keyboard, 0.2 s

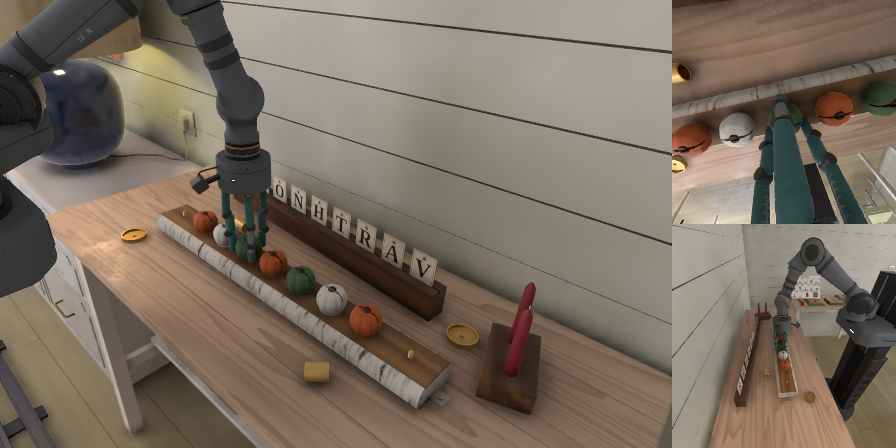R -164 500 789, -1 100 0, 98 1 -21, 52. Base. Camera 570, 1 49 87, 100 -3 0

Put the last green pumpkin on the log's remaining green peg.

> z15
